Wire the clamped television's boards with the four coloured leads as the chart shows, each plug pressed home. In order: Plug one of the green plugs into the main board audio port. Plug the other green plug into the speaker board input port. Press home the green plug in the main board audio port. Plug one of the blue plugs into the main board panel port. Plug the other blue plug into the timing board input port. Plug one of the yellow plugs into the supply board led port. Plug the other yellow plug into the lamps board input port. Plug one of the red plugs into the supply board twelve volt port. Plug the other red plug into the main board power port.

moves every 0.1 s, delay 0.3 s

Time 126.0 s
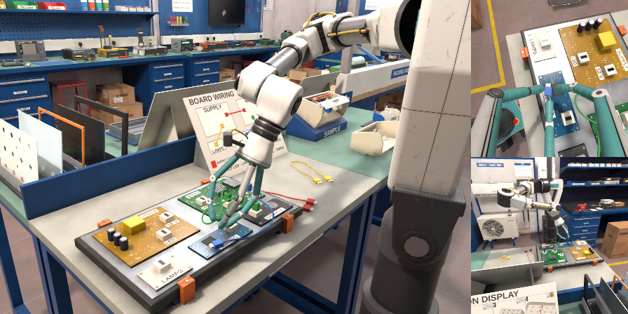C522 R497606420457587477486519597024t500482699i516509699m483509699e564513512

R505508500514472520500e528508504
R504508500515474518500e529513503
R504508500515476515500e526515501
R504506500514479512500e523512501
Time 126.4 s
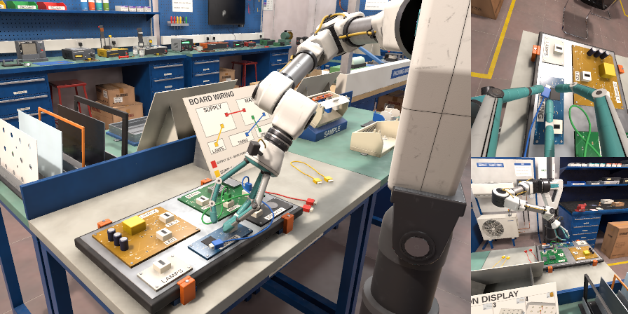C522 R498608420445577467447498585024t500482699i516509699m483509699e575513515

R503505500513483509500e517510500
R502504499511487507500
R501503499508491505500
R500501499505494503500
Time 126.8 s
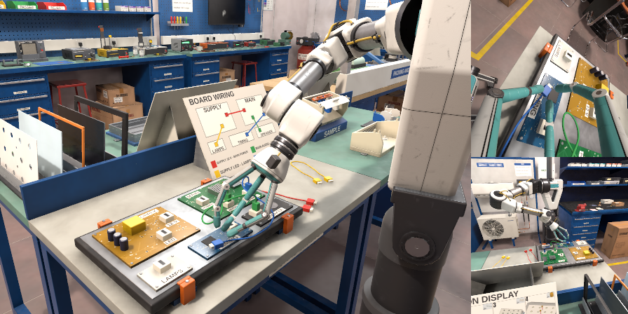C522 R498610420442573464430478568024t500482699i516509699m483509699e581517515

hold
hold
hold
hold
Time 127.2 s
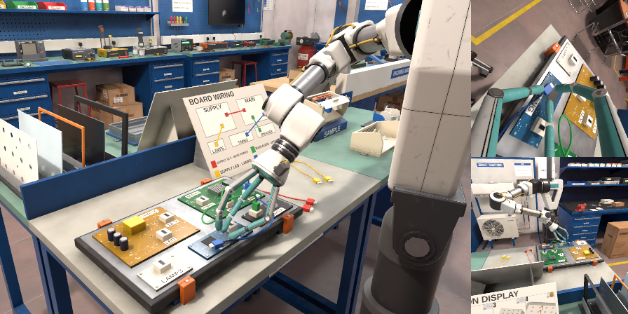C522 R499612420441572464424467556024t500482699i516509699m483509699e582519515

R498502497501500501500
R495505495
R492508493
R490510492
R491510493
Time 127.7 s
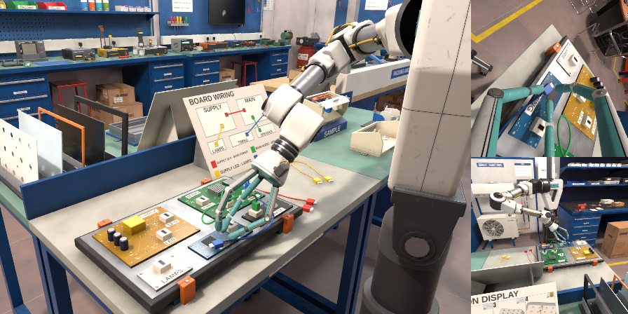C522 R498612420441572464424465555024t500482699i516509699m483509699e582519515

R493508494
R497505494
R501502494e505507499
R502502495e508508499
